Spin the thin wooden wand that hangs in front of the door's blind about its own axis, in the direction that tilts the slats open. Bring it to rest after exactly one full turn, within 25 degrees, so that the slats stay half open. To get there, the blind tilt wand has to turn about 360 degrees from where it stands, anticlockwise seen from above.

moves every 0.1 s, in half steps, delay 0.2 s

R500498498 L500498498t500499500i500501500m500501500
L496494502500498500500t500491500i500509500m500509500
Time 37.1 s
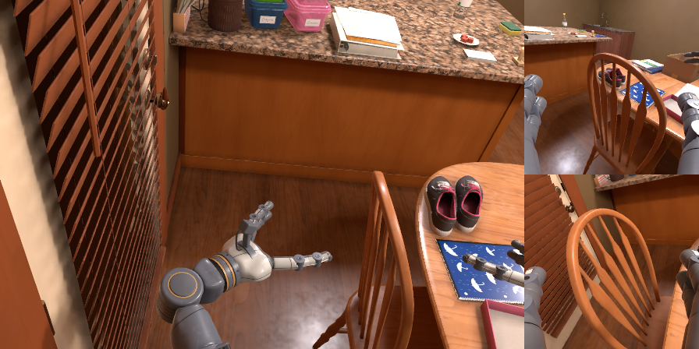C540 R631655389453530583588522543126t500425646i512574647m488574647e652643315 L533653390574507567567493426126t500575645i512426647m488426647e499652327

L492488508500494500500t500488500i500512500m500512500
L483480513498486502500t500489500i500511500m500511500
L475470519498480502500t500492500i500511500m500511500
L467462522498476502500t500493500i500511500m500511500
L461460524496474502500t500494500i500511500m500511500
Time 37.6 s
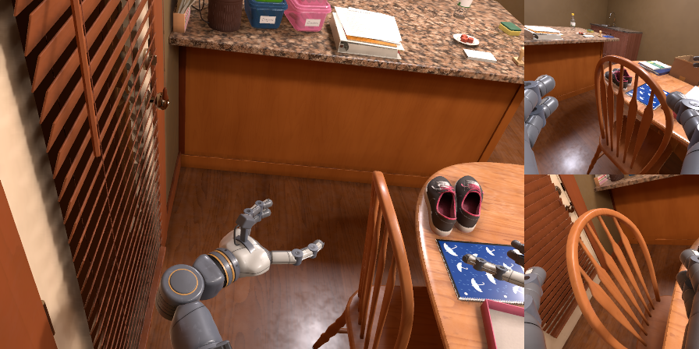C540 R631655389453530583588522542126t500425646i512574647m488574647e652643315 L530650392569508571572492431107t500563646i512439647m488439647e499650327

L457456524496470502500t500494500i500511500m500511500
L453454519496468502500t500494500i500511500m500511500
L453454515496470502500t500493500i500511500m500511500
L451454511496470502500t500492500i500511500m500511500
L452454507498468502500t500491500i500505500m500505500
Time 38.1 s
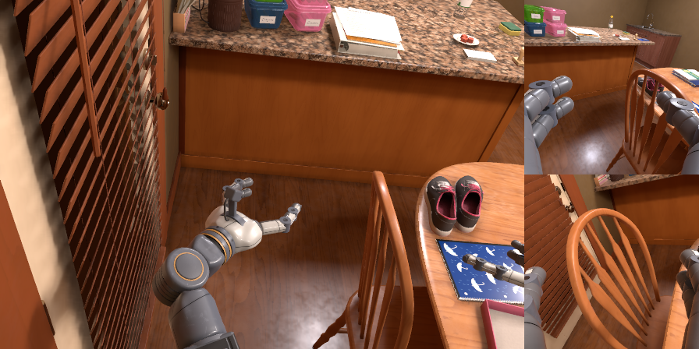C540 R631655389453530583588522543126t500425646i512574647m488574647e652643315 L518639399549512586587492452080t500553646i512456647m488456647e499640325

L452454501498468502500t500491500i500505500m500505500
L450456497496470502500t500491500i500504500m500504500
L448456495496470502500t500490500
L449456489496470502500t500495499i500506499m500506499
L451454485496468504500t500497500i500501500m500501500
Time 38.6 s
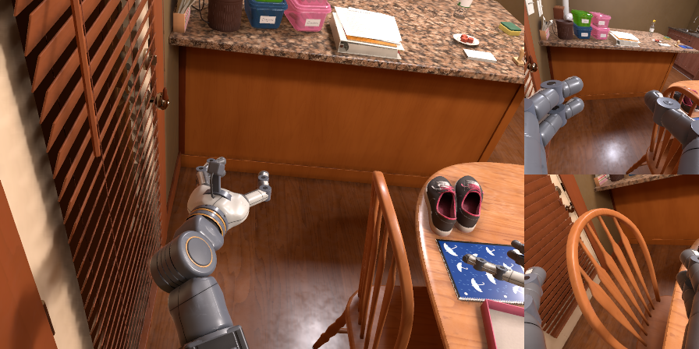C540 R631655389453530583588522543126t500425646i512574647m488574647e652643315 L504628401524516596597492477058t500540646i512465647m488465647e501629321

L451456481496468504500t500495499i500504499m500504499
L451456477498470502500t500498500i500499500m500499500
L450456471498470502500
L450458467496470502500t500501500
L452458463496468502500
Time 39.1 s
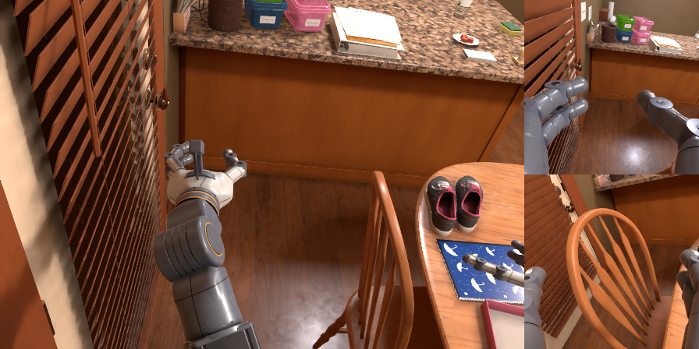C540 R631655389453530583588522543126t500425646i512574647m488574647e652643315 L490617396496520598600493505048t500533645i512468646m488468646e503618317

L454458459496468502500
L456458455496470502500
L455460451496470504500
L457462447496468504500
L459462444496468502500
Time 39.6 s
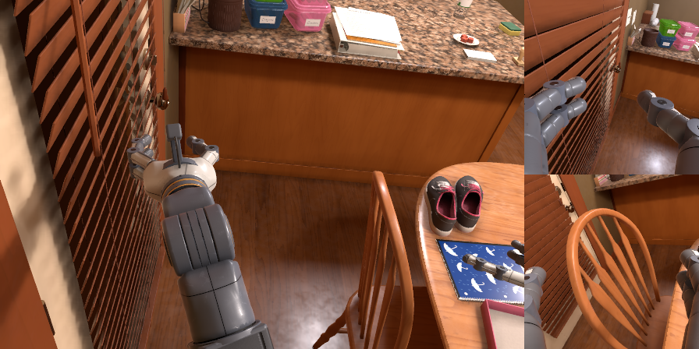C540 R631655389453530583588522543126t500425646i512574647m488574647e652643315 L477606386470523592595496532050t500534645i512467646m488467646e505608312

L463464444496472502500
L467468448496474502500
L476474457498480502500
L484482467498484502500
L489490479
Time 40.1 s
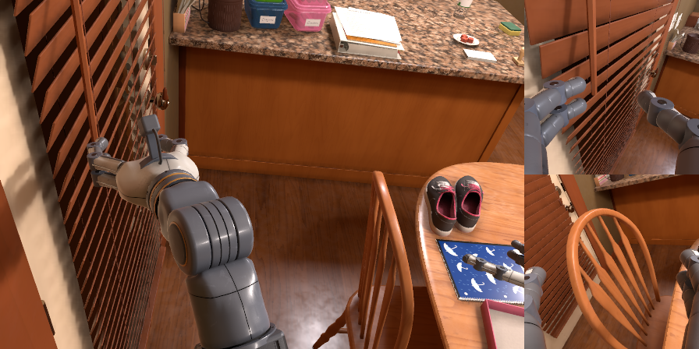C540 R631655389453530583588522543126t500425646i512574647m488574647e652643315 L467598372447526581583499555050t500534645i512467646m488467646e508599306

L496494492500496500500
hold
hold
hold
hold
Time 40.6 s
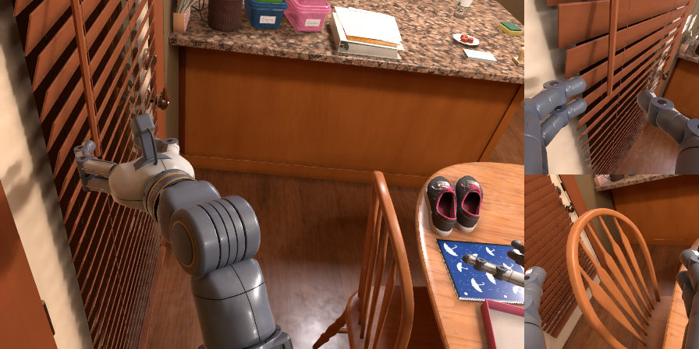C540 R631655389453530583588522543126t500425646i512574647m488574647e652643315 L465596368442526578580500560050t500534645i512467646m488467646e509597304

hold
L500496498
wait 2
Lt500499500i500501500m500501500
L494500502500504500500t500491500i500509500m500509500
L485502509498508500500t500488500i500512500m500512500
L475506519498512500500t500488500i500512500m500512500
L466510528500516500500t500497500i500502500m500502500
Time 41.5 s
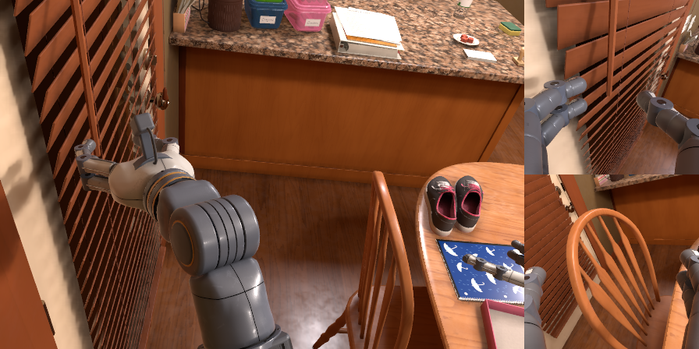C540 R631655389453530583588522543126t500425646i512574647m488574647e652643315 L464596368443526578581500559046t500532645i512469646m488469646e508597304

L464512532500518500500t500490497i500507498m500507498
L466510534500518500500t500498500i500502500m500502500
L472508532500514500500t500491497i500507498m500507498
L478508531502512500500t500501501i500501501m500501501
L485506523t500497500i500502500m500502500
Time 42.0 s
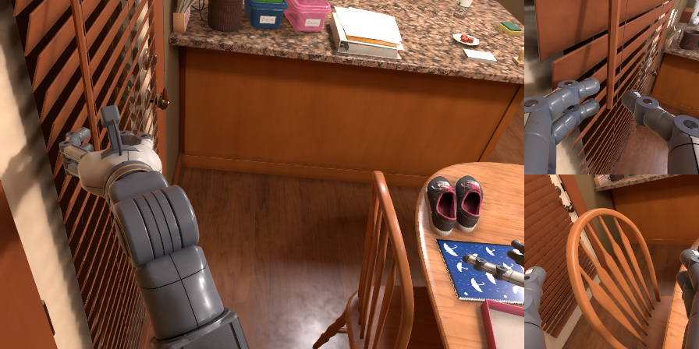C540 R631655389453530583588522543126t500425646i512574647m488574647e652643315 L456599376454527585588500547019t500518644i512481646m488481646e495598308

L489504517500504500500t500504502i500497501m500497501
L495502512i500499501m500499501
L498500508t500503501
L498498504
L498498502
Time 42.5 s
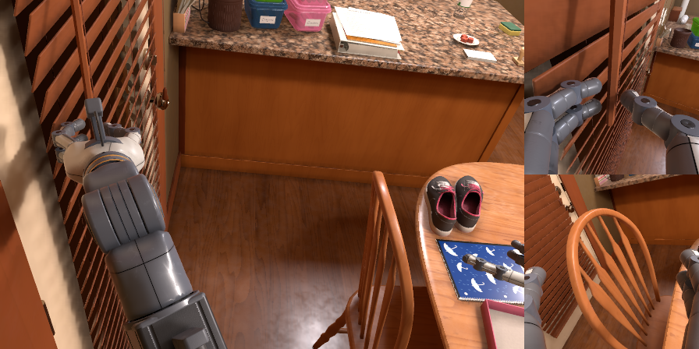C540 R631655389453530583588522543126t500425646i512574647m488574647e652643315 L452601383460526588591500542019t500518645i512482646m488483646e489599313

Lm500498500
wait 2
L498500500t500495500i500506500m500504501
L498500500502500500500
Lt500495500i500506500m500504500
Lt500495500i500506500m500506500
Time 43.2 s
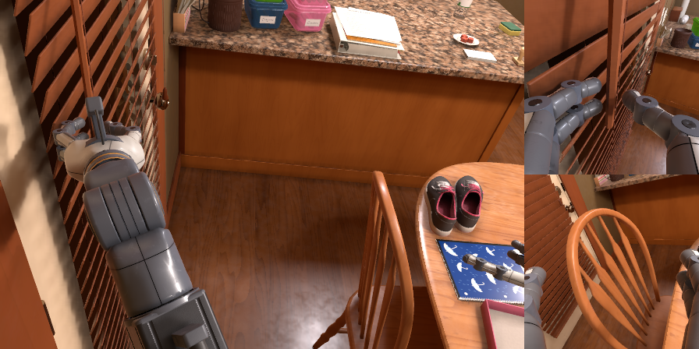C540 R631655389453530583588522543126t500425646i512574647m488574647e652643315 L452601384460526588591500542018t500518646i512483647m488484646e489599313

Lt500495500i500506500m500506500
L502498498t500499500i500506500m500503500
L502498498500494500500t500495498i500504498m500504498
L504498500500484500500t500486494i500510495m500510495
L506498502500472500500t500478489i500515492m500516492
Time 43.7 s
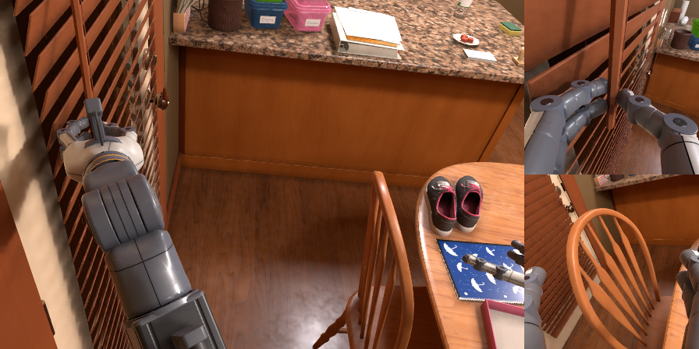C540 R631655389453530583588522543126t500425646i512574647m488574647e652643315 L452601384460526588591500542007t500513646i512490648m488489648e489600313

L506498500500460500500t500478488i500517491m500518491
L506498500500454500500i500518491m500519491
L506498502500450500500t500479489
L506498502500448500500
L506498502500448500500
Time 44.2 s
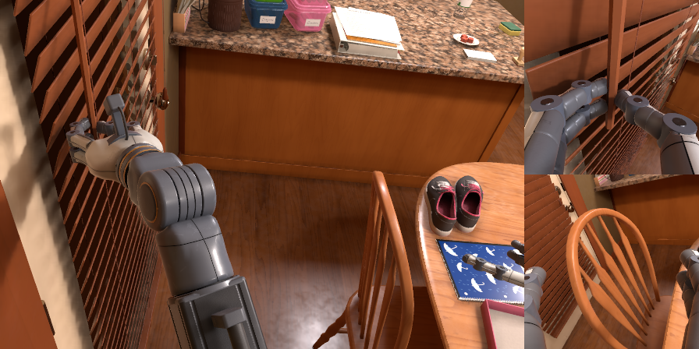C540 R631655389453530583588522542126t500425646i512574647m488574647e652643315 L452601384437526573576500565003t500510645i512491647m488490647e500600321

L506498502500450500500
L506498502500450500500
L506498504500448500500
L504496504502448502500
L504496504502452502500
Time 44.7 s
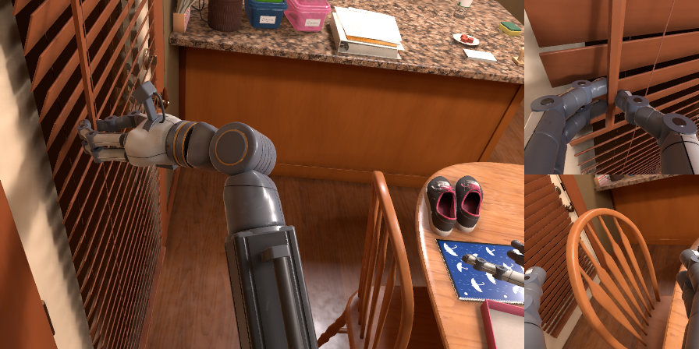C540 R631655389453530583588522542126t500425646i512574647m488574647e652643315 L453602385411526538540500592003t500510645i512491647m488490647e513599341

L504496504500456500500
L504496502500464500500
L504496500500476500500
L504496500500488500500
hold
